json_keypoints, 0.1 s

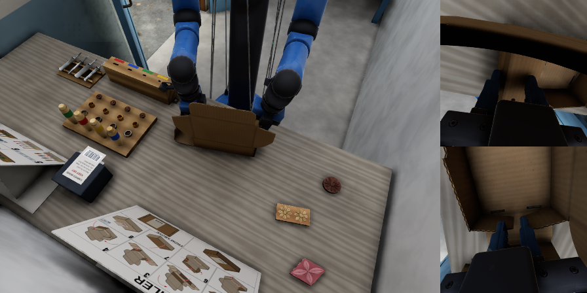R 451 -121 71, -2 8 -100, 100 0 -2, 21. L 465 86 78, -1 -25 -97, -3 -97 25, 40. Base. Camera 960 52 770, -50 -9 -86, -16 99 -1
{"right": {"points": [453.8, -131.1, 190.7, 430.5, -121.3, 71.6, 471.8, -121.5, 70.7]}, "left": {"points": [466.1, 116.0, 193.6, 463.8, 56.8, 85.1, 465.8, 114.6, 69.9]}, "base": [0.0, 0.0, 0.000]}

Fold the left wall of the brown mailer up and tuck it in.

{"right": {"points": [454.0, -131.3, 184.6, 430.1, -121.2, 65.6, 472.2, -121.4, 64.5]}, "left": {"points": [465.3, 114.9, 192.4, 464.6, 56.2, 83.6, 466.8, 113.8, 68.8]}, "base": [0.2, -0.1, 0.000]}
